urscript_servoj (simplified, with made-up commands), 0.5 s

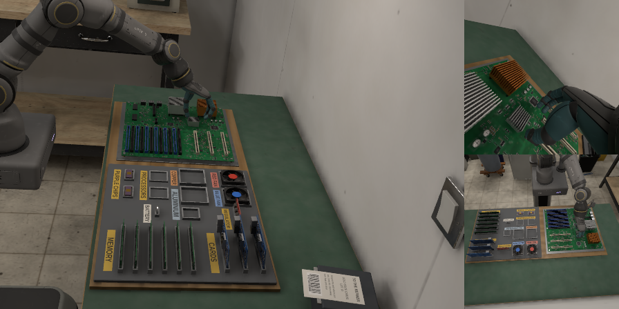R joints -8 31 15 93 -43 28 51, 580 161 66, 0 -1 -100, 100 1 0, 41, tips 13 13 104, 20 66 105, 5 66 105. Torso joints 543. Base. Camera 411 -1321 798, 17 85 -49, 98 -12 13
servoj([-0.1338, 0.5398, 0.2669, 1.6146, -0.7468, 0.4890, 0.8919])
rq_move(126)
set_thumb([0.013, 0.013, 0.104])
set_index([0.020, 0.066, 0.105])
set_middle([0.005, 0.066, 0.105])
set_torso([0.543])
set_base([0.000, 0.000, 0.0000])

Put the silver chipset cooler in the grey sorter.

servoj([-0.1910, 0.5544, 0.2517, 1.6094, -0.7828, 0.4992, 0.9739])
rq_move(117)
set_thumb([0.013, 0.011, 0.104])
set_index([0.020, 0.068, 0.105])
set_middle([0.005, 0.067, 0.105])
